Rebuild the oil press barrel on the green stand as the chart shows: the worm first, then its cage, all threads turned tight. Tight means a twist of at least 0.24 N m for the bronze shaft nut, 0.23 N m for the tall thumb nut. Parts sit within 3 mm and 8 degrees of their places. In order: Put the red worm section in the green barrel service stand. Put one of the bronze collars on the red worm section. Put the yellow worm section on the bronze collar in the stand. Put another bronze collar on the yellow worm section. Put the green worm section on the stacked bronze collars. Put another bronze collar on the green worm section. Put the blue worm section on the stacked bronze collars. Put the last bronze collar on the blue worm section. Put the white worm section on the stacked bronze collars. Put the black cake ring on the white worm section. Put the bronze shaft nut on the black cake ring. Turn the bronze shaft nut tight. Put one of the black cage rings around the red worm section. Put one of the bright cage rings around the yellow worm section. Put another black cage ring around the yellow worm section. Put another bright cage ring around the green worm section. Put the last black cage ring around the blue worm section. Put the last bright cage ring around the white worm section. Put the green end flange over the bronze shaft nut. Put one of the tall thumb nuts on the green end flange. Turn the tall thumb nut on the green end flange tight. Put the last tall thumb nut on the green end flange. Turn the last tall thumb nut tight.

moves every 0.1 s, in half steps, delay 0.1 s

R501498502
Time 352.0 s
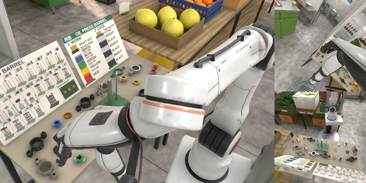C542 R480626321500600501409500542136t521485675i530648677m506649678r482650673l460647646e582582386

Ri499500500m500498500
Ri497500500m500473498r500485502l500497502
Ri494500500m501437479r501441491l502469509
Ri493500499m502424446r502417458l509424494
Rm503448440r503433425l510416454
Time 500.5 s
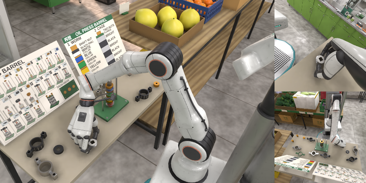C542 R460742421513599496472500404022t524535655i524596657m509562605r486557593l470556584e527617415

Rt502518494i503485493r500500496
Rt502516495m500500495r500500496l501501496
Rt502516495i503484494m500500495r500500496l501501497
Rm500500495r500501496l500501497
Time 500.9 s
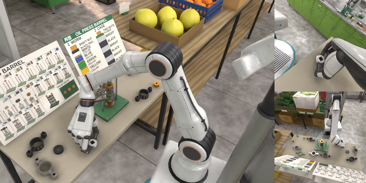C542 R460742421513599496472500404020t524538654i525596656m509561598r486557587l470557579e527617415

Rm500500496r500501496l500501497
R500490500m500500496r499501496l500501497
R500480500m500500496r499501496l500501497
R502472499
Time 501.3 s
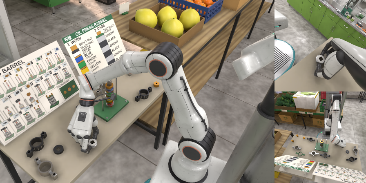C542 R460740421513599496472500404019t524538655i525596656m509561593r486558582l469559575e528616414

R503464501m500501497r500502498l500501498
R503452501500508500500
R503440501500518500500m500502498r500502498
R505428506500526500500
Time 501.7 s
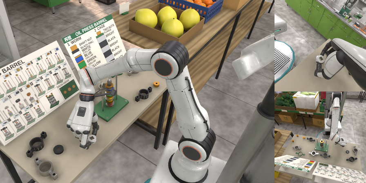C542 R460731421513599495466500406020t524538655i525596656m509562590r486560580l469560573e534613411

R509422515500534500500
R518424529499538498500
R526432541499538498500
R529442553500536500500
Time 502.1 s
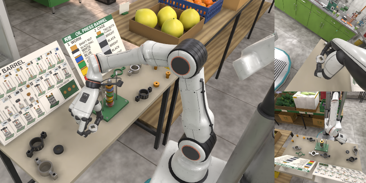C542 R464715427511599492442500419021t524538655i525596656m509563589r486561579l469560572e547608406

R531448558500536500500
R531448558500536500500
R534448559501536497500
R534450559501536497500
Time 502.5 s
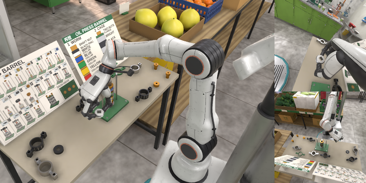C542 R470704439508599489422499438021t524538655i525596656m509563589r486561579l469560572e556605402

R532450560502536499500
R532450560502536499500
R532450560502536499500
R527454563502536499500
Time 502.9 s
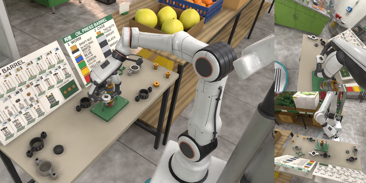C542 R477693452504599487407499462021t524538655i525596656m509563589r486561579l469560572e562604398

R520460568501538497500
R510468575501536497500
R503476578502536499500
R494486578502534499500
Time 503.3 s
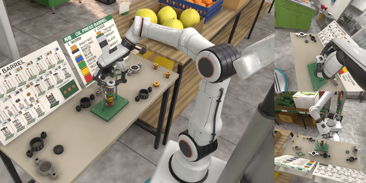C542 R480686468501599485401500490021t524538655i525596656m509563589r486561579l469560572e563604398

R487494572504532498500
R483502559504520498500
R485504540
R490504522
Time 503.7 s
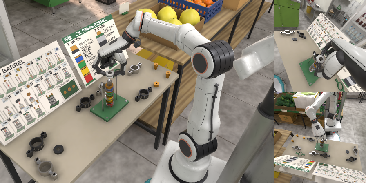C542 R478686480500599485400501505021t524538655i525596656m509563589r486561579l469560572e561605403

R495500509
R499498503
hold
hold
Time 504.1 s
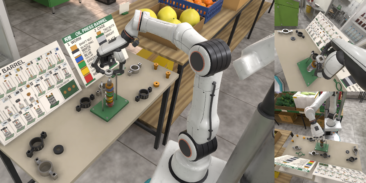C542 R477686482500599486400501505021t524538655i525596656m509563589r486561579l469560572e559606405

R501498497501500502500
hold
hold
R500498500
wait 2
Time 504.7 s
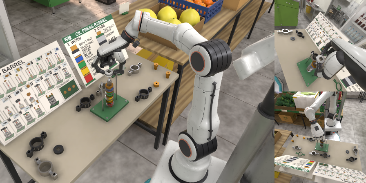C542 R477687482499599486400500505021t524538655i525596656m509563589r486561579l469560572e560605405

R499498498
hold
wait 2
R504510498499498498500
R506520499498496496500
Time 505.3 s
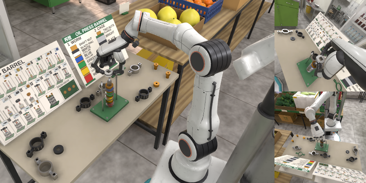C542 R477687482500599486400500504021t524538655i525596656m509563589r486561579l469560572e559606405

R504522500
R502514499
R501512497
R502512499
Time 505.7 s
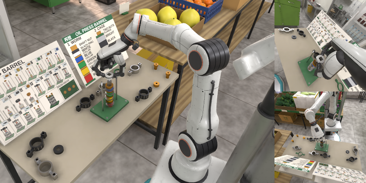C542 R477691482501599486400502503021t524538655i525596656m509563589r486561579l469560572e558606407

R502514499
R500514500
R499514498
R502514499t503516494m500501500
